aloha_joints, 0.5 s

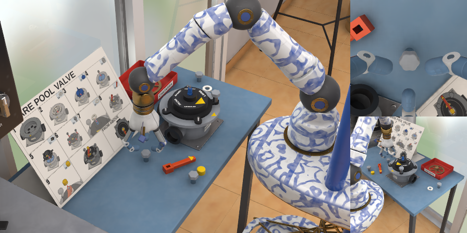R joints -18 38 19 94 -16 50 45, 484 259 60, 0 -1 -100, 100 -3 0, 41, tips 0 -29 133, 25 14 132, -25 14 133. Torso joints 490. Base. Camera -188 1262 1195, 38 -66 -64, -87 -49 0
[-0.318, 0.669, 0.328, 1.646, -0.276, 0.877, 0.785, 0.29, 0.000, -0.029, 0.133, 0.025, 0.014, 0.132, -0.025, 0.014, 0.133, 0.490, 0.000, 0.000, 0.000]

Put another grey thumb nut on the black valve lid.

[-0.327, 0.709, 0.312, 1.652, -0.289, 0.830, 0.794, 0.28, 0.000, -0.027, 0.133, 0.024, 0.014, 0.132, -0.024, 0.014, 0.132, 0.490, 0.000, 0.000, 0.000]
